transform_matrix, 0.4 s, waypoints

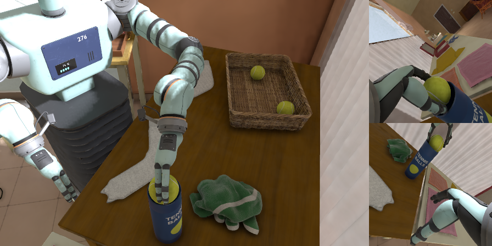R 411 -253 936, 0 0 -100, 100 0 0, 81, tips 13 -10 103, 18 89 104, 3 90 105. L 641 -105 1017, 23 -26 -94, -61 71 -35, 68, tips 13 -1 105, 17 -79 107, 3 -84 106. Base. Camera 889 -298 1514, -49 51 -70, 72 70 0
right matrix: 0.001 1.000 -0.003 0.411 1.000 -0.001 -0.002 -0.253 -0.002 -0.003 -1.000 0.936; gripper: 0.081; thumb: 0.013 -0.010 0.103; index: 0.018 0.089 0.104; middle: 0.003 0.090 0.105
left matrix: -0.758 -0.612 0.228 0.641 -0.653 0.711 -0.261 -0.105 -0.002 -0.347 -0.938 1.017; gripper: 0.068; thumb: 0.013 -0.001 0.105; index: 0.017 -0.079 0.107; middle: 0.003 -0.084 0.106
base: 0.000 0.000 0.000

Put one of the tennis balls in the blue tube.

right matrix: 0.001 1.000 -0.003 0.411 1.000 -0.001 -0.003 -0.253 -0.003 -0.003 -1.000 0.936
left matrix: -0.740 -0.633 0.228 0.637 -0.672 0.693 -0.259 -0.091 0.006 -0.345 -0.939 1.042; gripper: 0.069; thumb: 0.013 0.001 0.106; middle: 0.004 -0.084 0.106
